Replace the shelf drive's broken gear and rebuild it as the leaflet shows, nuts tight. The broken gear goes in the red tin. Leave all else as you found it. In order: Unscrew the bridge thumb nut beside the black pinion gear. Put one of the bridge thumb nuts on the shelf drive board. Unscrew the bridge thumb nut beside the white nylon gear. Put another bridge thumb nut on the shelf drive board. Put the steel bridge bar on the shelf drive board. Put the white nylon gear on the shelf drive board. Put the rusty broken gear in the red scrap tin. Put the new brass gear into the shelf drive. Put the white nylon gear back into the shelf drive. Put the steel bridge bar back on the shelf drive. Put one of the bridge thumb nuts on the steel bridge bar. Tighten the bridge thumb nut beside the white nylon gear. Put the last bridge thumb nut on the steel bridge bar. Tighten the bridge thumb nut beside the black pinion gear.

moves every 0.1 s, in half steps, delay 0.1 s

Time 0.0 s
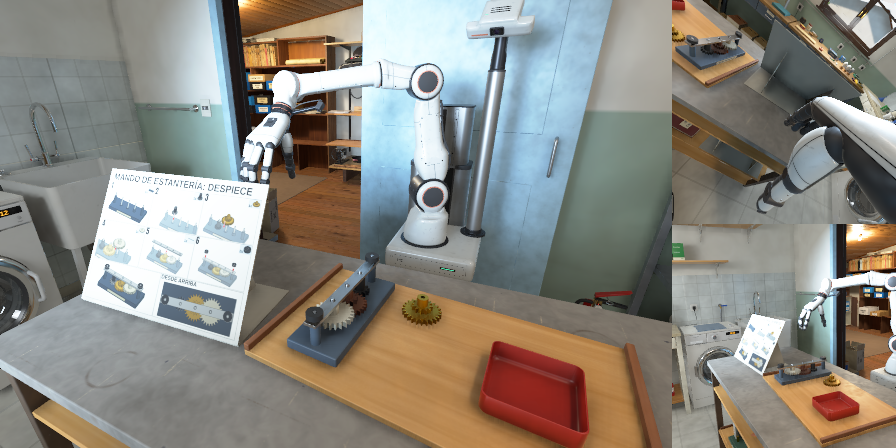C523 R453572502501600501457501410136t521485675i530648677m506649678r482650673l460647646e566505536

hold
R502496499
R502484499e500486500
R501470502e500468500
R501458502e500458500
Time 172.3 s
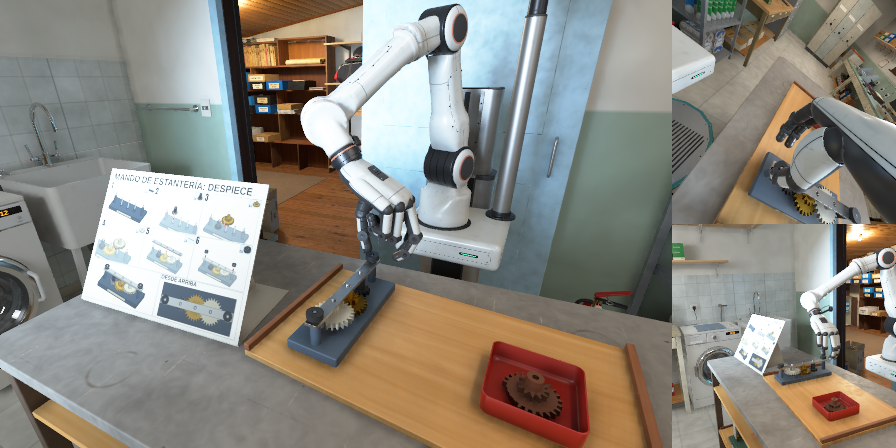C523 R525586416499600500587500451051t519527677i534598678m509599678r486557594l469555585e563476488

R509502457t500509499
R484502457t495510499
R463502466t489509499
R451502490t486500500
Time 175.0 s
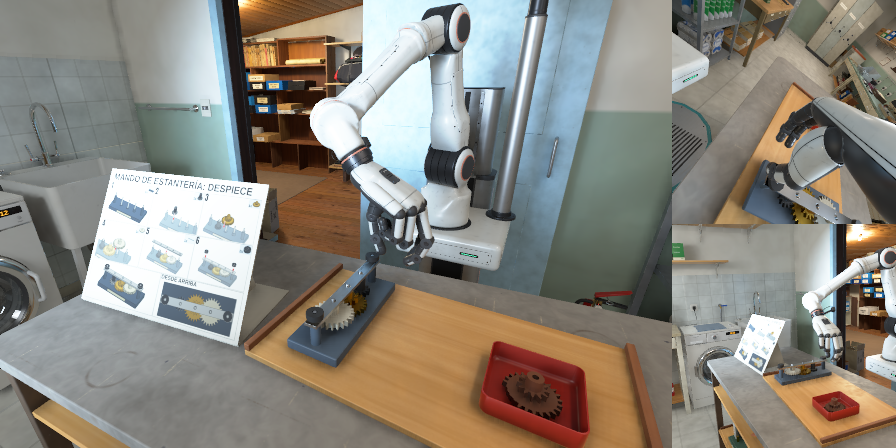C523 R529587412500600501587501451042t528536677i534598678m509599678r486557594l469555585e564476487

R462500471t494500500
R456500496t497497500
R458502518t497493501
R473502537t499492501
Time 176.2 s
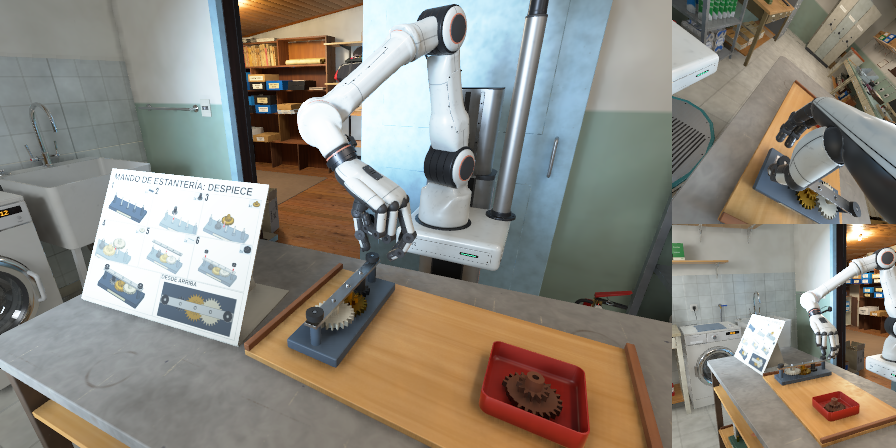C523 R519587417500600499587500451044t523533677i534598678m509599678r486557594l469555585e562476488

R487500490t499501500
hold
hold
hold
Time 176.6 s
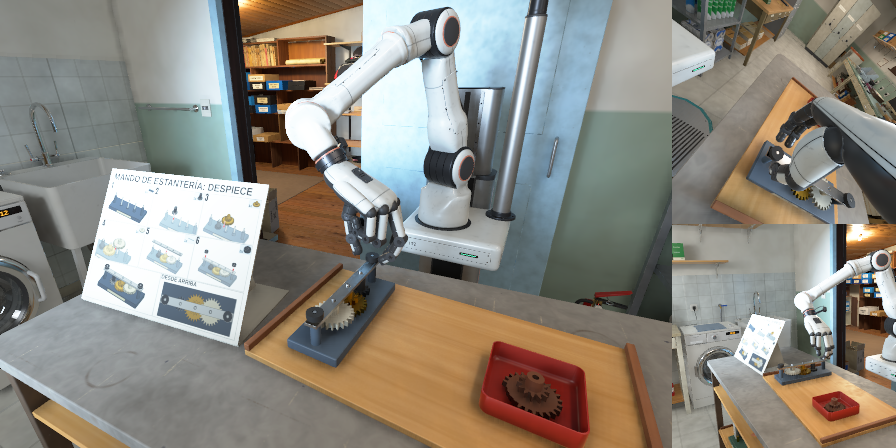C523 R516587415500600500587500451042t522535676i534598678m509599678r486557594l469555585e557478484

R501504504500502500500t500502500i500497500m500496499
R502508506500504500500t500508500i500492500m500490499
R502506506500506500500t500511500i500488500m500487500
R502500503500506500500t500511500i500493500m500494500
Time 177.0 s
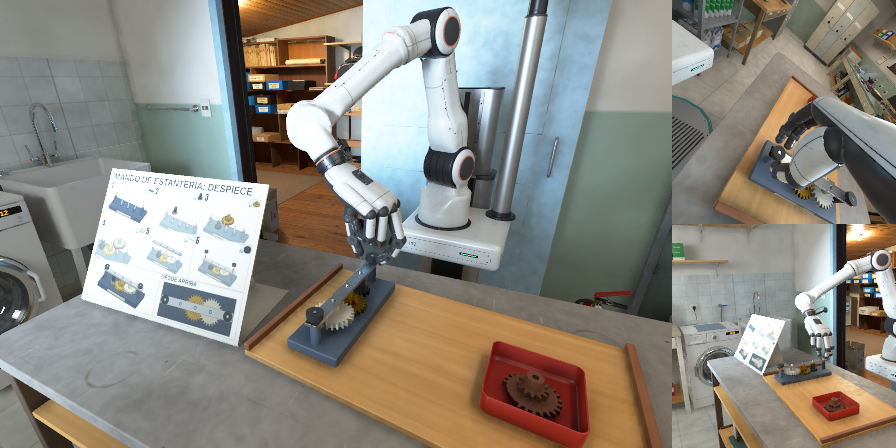C523 R516588415500600500586500449031t522540677i534593678m509592678r486557594l469555585e557478485

R501498502500506500500t500502499i499499499m500500499r500500499l501500499
R501498502500510500500t500503498i499499499m500499498r500500496l501501497
R501498502498520501500t500504498l501501496
R501498502498534501500m500497500r500500496l501501496
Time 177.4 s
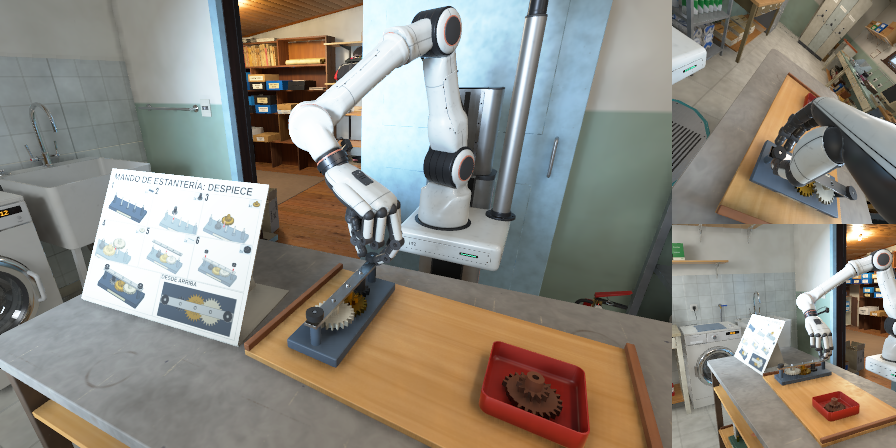C523 R516588415500600500582500443023t522544676i533588677m509589677r486557591l470556582e558477486

R502498503500558500500t500502500m500498500r500500496l501501496
R501498502500578500500t501503500i500498500r500500496
R502498503498586501500t501505499i500497499m500498499r500501496l500501497
R502498503497590502500t501507498m500497499r500501496l500501497
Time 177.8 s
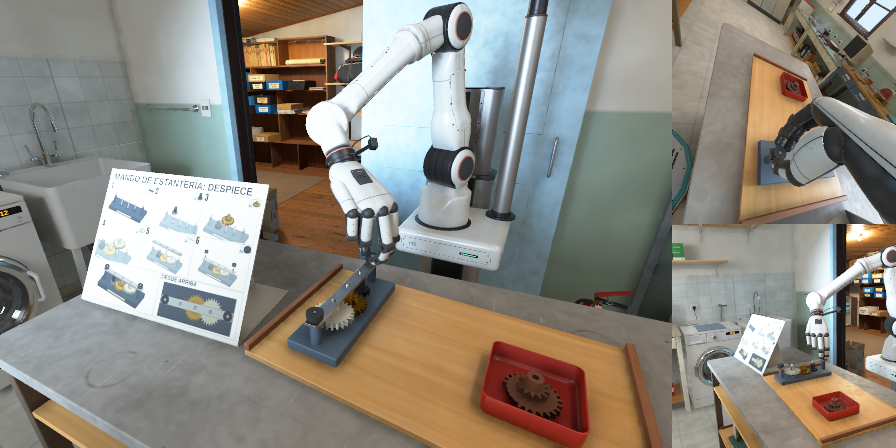C523 R517588415501600501547501412022t521545676i534588678m509588677r486557586l470557578e567474493

R502498503497582502500t502507498i499497499r499501496l500501497
R502498503498568501500t502508498i499496499m500496499r499501496l500501497
R503498500500562503500l500501497
R503498500500552503500i499495499r500502498
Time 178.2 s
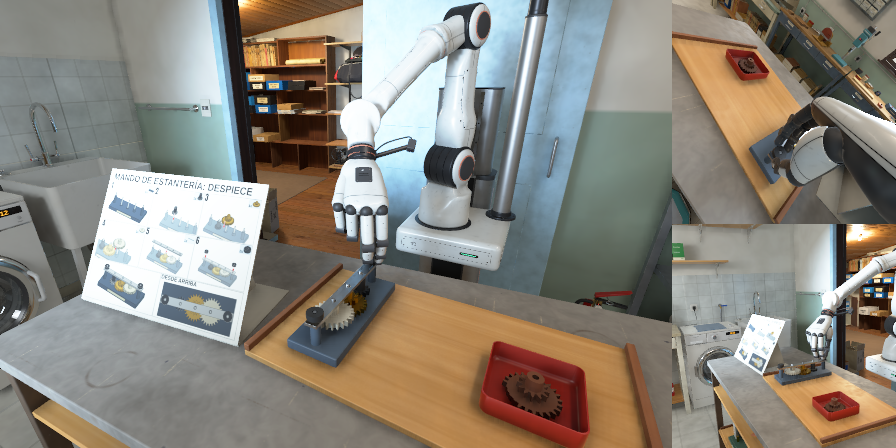C523 R517588416501600501490501401021t521546676i534588677m509588677r486558581l469559574e582473504

R504498502500544503500t502508498
R503500500500538503500r500502499
R503500500500534503500r499502499
R501500502501530502500
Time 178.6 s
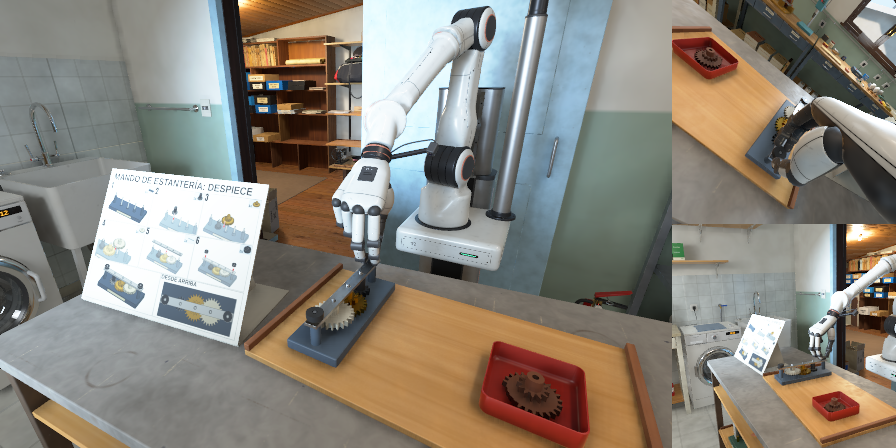C523 R517588415501600500460500408020t521546676i534587678m509588678r486560580l469559572e589473511

R501500502501528502500
R501500502501526502500
R503500500500526500500
R503500500500526500500
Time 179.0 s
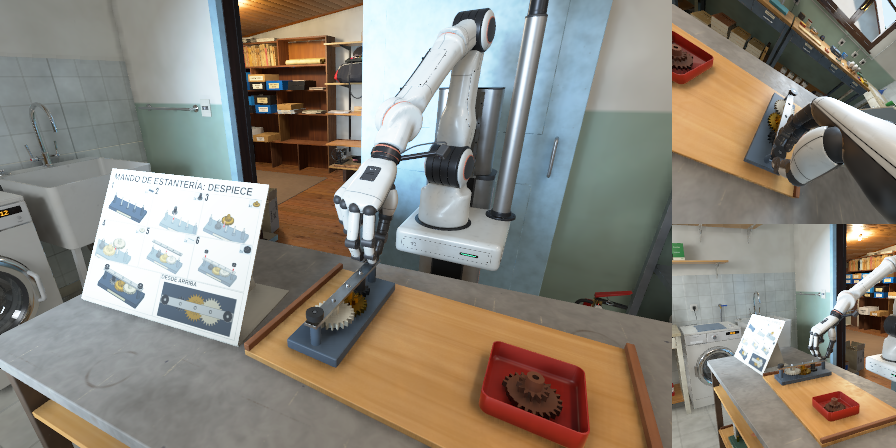C523 R517588415500600500439500421020t521546676i534588678m509588678r485561580l469559572e591474514

R501500502503526500500
R501500502503528500500
R501500502501530502500
R501500502501536502500
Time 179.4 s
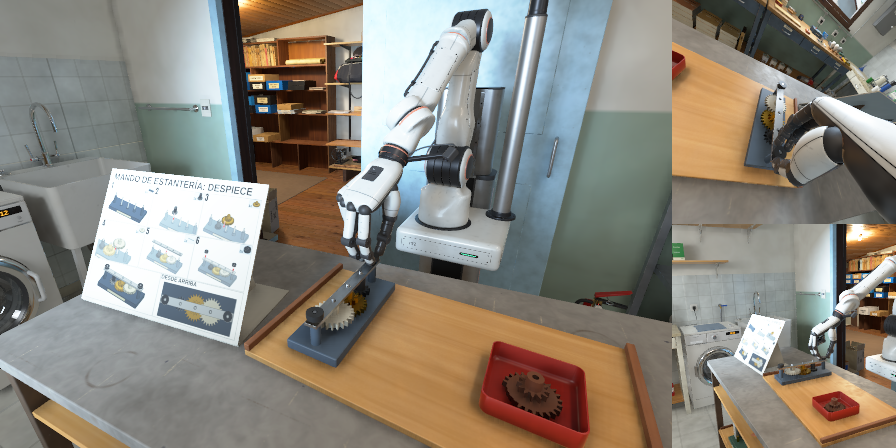C523 R517588415500600500423500436020t521546676i534588678m509588678r485561580l469559572e590474516

R500500500503542500500
R500500500503552500500
R500500500503568500500
R500500500503582500500
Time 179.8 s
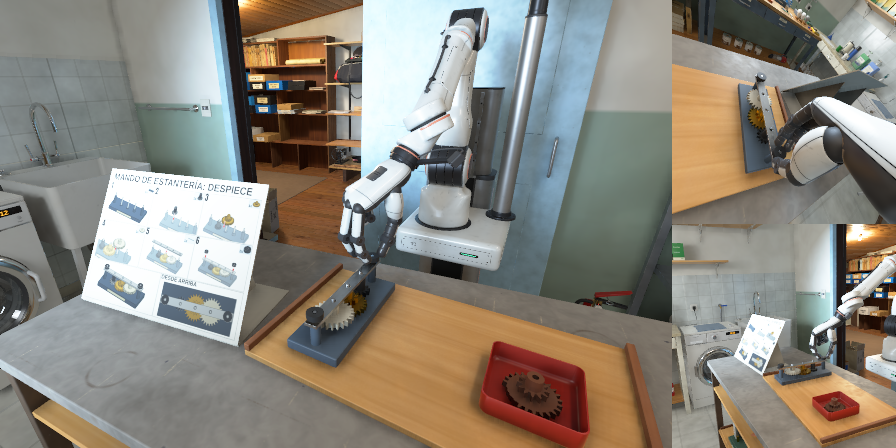C523 R517588415500600499406500467020t521546676i534588678m509588678r485561580l469559572e586474514

R499500498503592500500
R499500498503600498500
R499500498503604498500
R499500498504604499500t502509498i499494498m499495498
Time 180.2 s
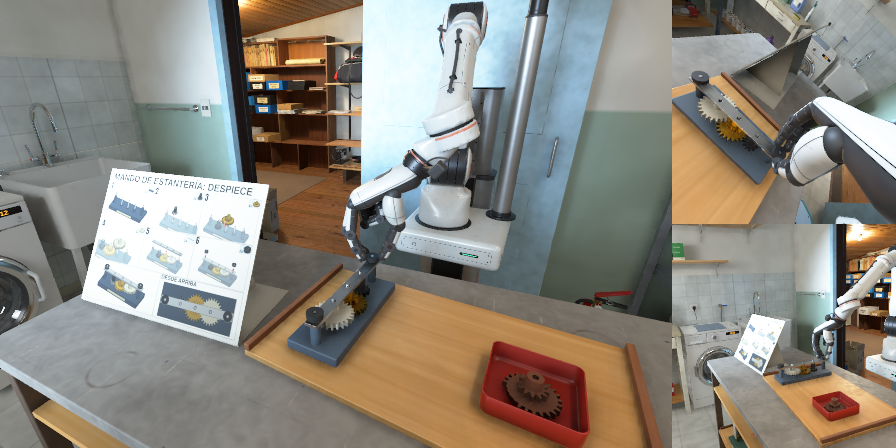C523 R517588415500600498408501538020t521546676i534587678m509587678r485561580l469559572e579473497

R499498498503598498500
R499498498503588498500
R500498500503568498500
R500498500502546496500
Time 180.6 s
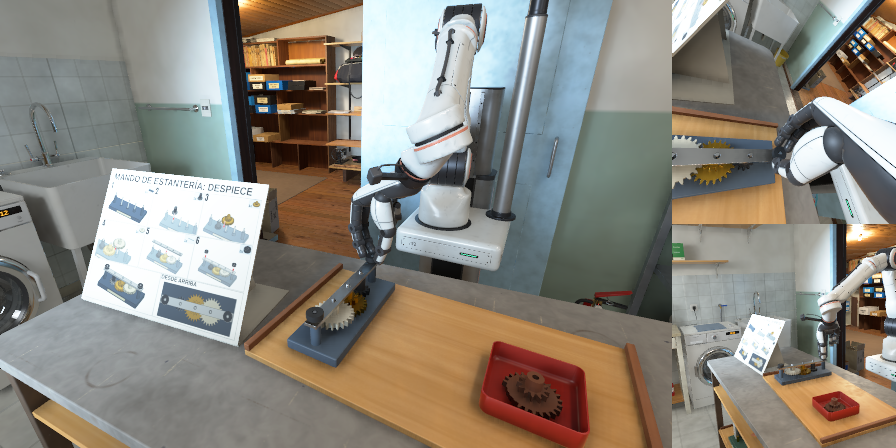C523 R516588415499600500454500589020t521546676i534587678m508587677r485561580l469559572e571477476

R498498501500524497500
hold
R501498502500502500500t503507499i499496499m500497499
Rt503506499
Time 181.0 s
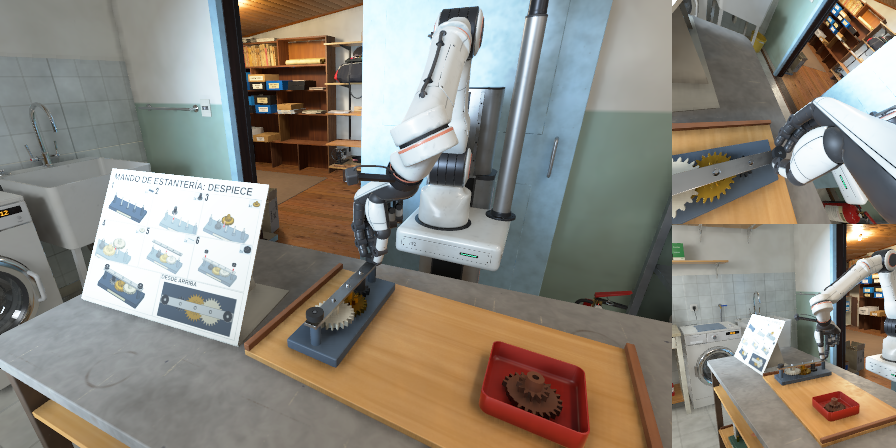C523 R516588415500600500469500595020t521546676i534587678m508587677r485561580l469559572e568480471

Rt503507498
Rt502506498
R501498502500498500500t501502500i500498500m500499500
R500498503500496500500t500499500i500501500m500501500
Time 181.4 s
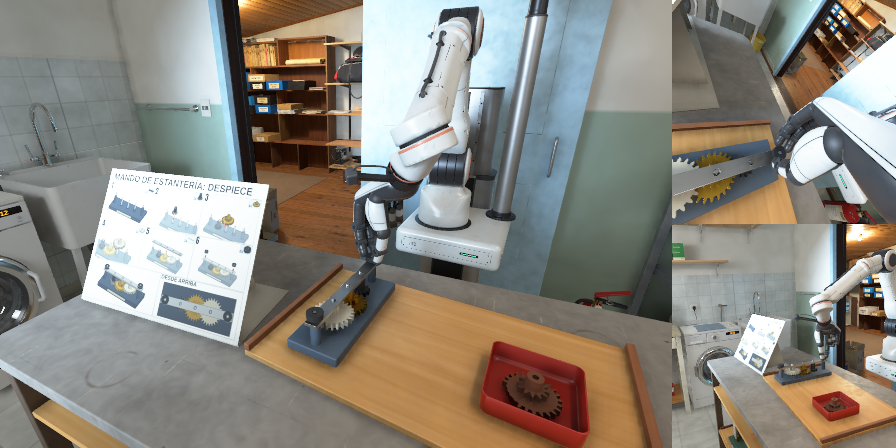C523 R516588415500600500469500595020t521546676i534587678m508587678r485561580l469559572e568480471

R500498503500494500500t500499500i500501500m500501500
R500498500500492500500t500498500i500502500m500502500
R501498502500484500500t500498500i500503500m500503500
R500500503500472500500t500495500i500505500m500506500r500499501l500499501
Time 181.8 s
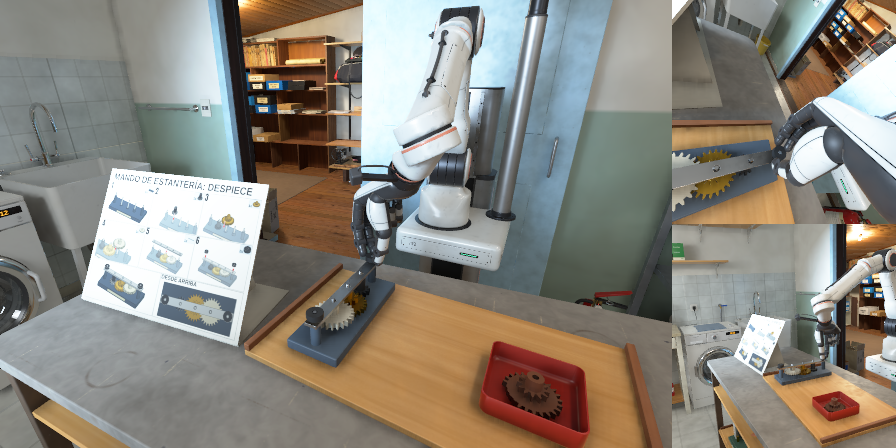C523 R517588414500600500463500593024t521544676i534590678m508589678r485561580l469559572e568479472

R500498503500454500500t500494500i500505500m500507500r501496504l501498505
R500498503498438501500r500497509l500498504
R502498503498430501500m501502500r500500506l501498508
R501498504498430501500r500500504l500499505
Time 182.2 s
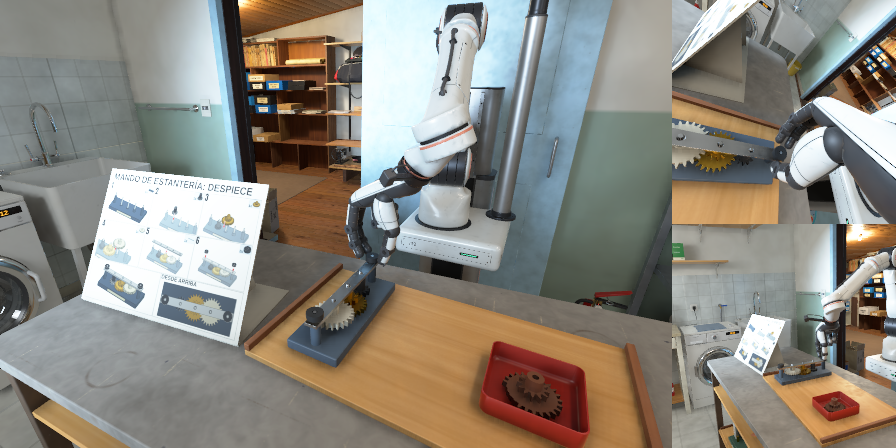C523 R517588414501600500431500572036t521538676i534595678m508596678r486557586l469557577e572476479

R501500504498444501500r500500503l500500504
R502502503498460501500r500500503l501500502
R501502502498480501500r500500503l501500502
Rr500500503l501500502
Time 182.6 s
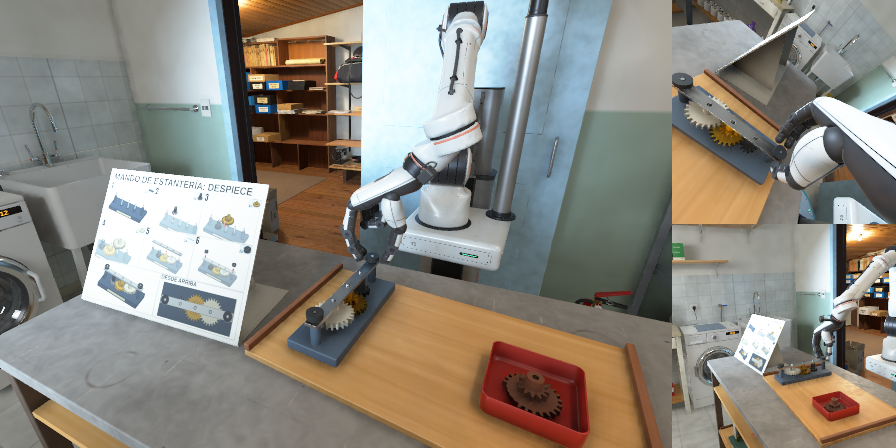C523 R517588415501600500409500541037t521538676i534595678m509596678r486558590l469556582e577474491

R498498501500500500500
Rr500499502l501499501
hold
hold
hold
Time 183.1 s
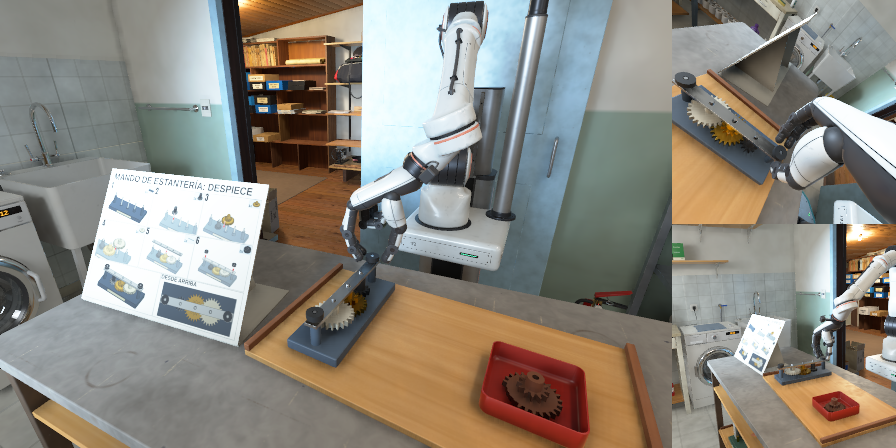C523 R517588415500600500409500541037t521538676i534595678m509596678r486557594l470555584e577474492

hold
R498500501
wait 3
Rt500504500i500495500m500495500
R500500503500502500500t500509501i500489500m500489500
Rt500502500i500498500m500499500
R500498503500504500500t501509498i499495498m499496498r500501498l500501498
